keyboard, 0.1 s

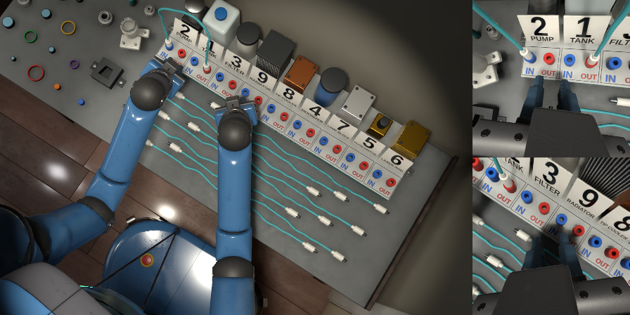R -3 1388 370, 2 85 53, 98 -13 17, 24. L -168 1389 469, 14 82 56, 79 25 -56, 23. Base. Camera 1497, 0 99 17, 100 0 0

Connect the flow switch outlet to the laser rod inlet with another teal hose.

R> d23 f1 s17 k5 q3 l3 L> d9 s8 k2 e4 j5
